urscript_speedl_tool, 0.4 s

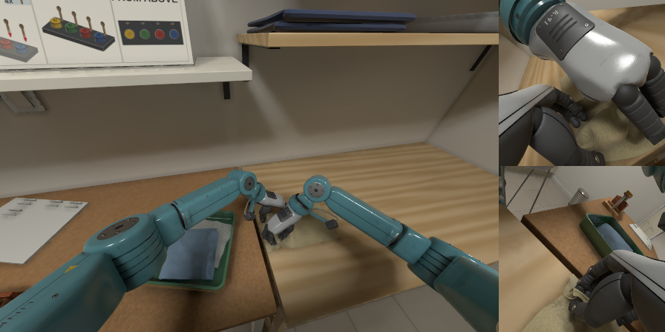R 90 522 278, 0 100 0, -96 0 -28, 5, tips 16 38 122, 21 58 124, 5 58 124. L 85 520 361, 1 100 0, -96 1 -28, 50, tips 15 -12 125, 21 -78 125, 4 -78 125. Base. Head -12 38. Camera 535, 0 62 79, 100 0 0

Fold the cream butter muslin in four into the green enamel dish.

speedl(in_tool([0.000, 0.000, 0.000, 0.00, 0.00, 0.00]), a=5) # right
rq_move(255) # right
set_thumb([0.004, 0.032, -0.016]) # right
set_index([-0.002, -0.019, -0.011]) # right
set_middle([0.000, -0.014, -0.005]) # right
speedl(in_tool([0.000, 0.000, 0.000, 0.00, 0.00, 0.00]), a=5) # left
rq_move(155) # left
set_thumb([0.000, -0.003, 0.000]) # left
set_index([0.000, 0.015, 0.000]) # left
set_middle([0.000, 0.015, 0.000]) # left
set_base([0.000, 0.000, 0.000])
set_head([0.00, 0.00])
